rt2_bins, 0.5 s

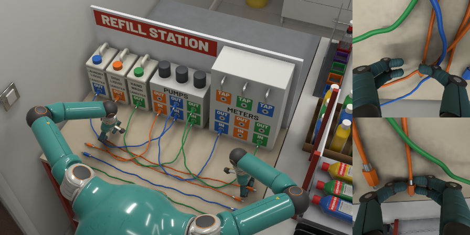R 471 -265 2, 8 -23 -97, 99 8 6, 12, tips 0 -16 130, 12 12 131, -12 13 131. L 478 413 18, 8 22 -97, -99 16 -5, 27, tips 0 22 129, 12 -22 130, -12 -22 131. Base. Camera -492 -436 1623, 57 29 -77, 42 -91 -3

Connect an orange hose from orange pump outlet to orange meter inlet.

0 128 128 128 128 128 128 255 128 149 114 128 115 118 128 111 118 116 136 117 128 128 128 198 128 129 129 128 128 128 128 128 128 128 128 128
